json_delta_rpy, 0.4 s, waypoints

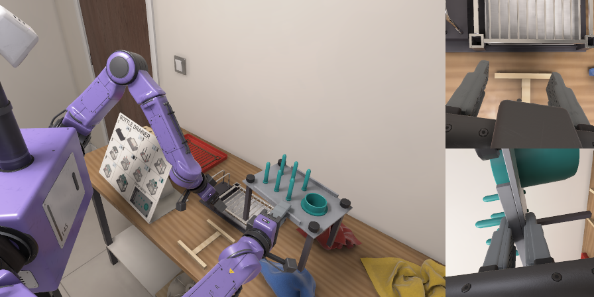R 681 -54 1154, 71 71 0, 0 0 -100, 16. L 523 149 1004, 47 25 -85, 49 -87 2, 74. Base. Camera 426 -555 1691, 13 82 -55, 99 -13 4

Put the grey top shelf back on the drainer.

{"right": {"position": {"x": -29.9, "y": 86.7, "z": -12.8}, "rotation": {"roll": 0.5, "pitch": -0.7, "yaw": 4.7}, "grip": 0.00}, "left": {"position": {"x": -90.6, "y": -33.4, "z": 34.9}, "rotation": {"roll": 4.7, "pitch": -6.9, "yaw": -7.3}, "grip": 0.89}}
